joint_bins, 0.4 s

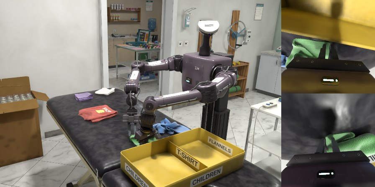R joints 83 28 -99 82 -57 -1 92, 562 -38 854, 16 32 -94, -79 60 7, 22. L joints 87 26 -103 65 -67 16 48, 584 128 853, -3 -25 -97, 99 13 -7, 14. Torso joints 721. Base. Camera 1244 1192 1576, -49 -82 -31, -86 51 2

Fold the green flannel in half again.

128 128 128 128 127 128 128 49 128 128 128 128 127 128 128 49 128 128 128 128
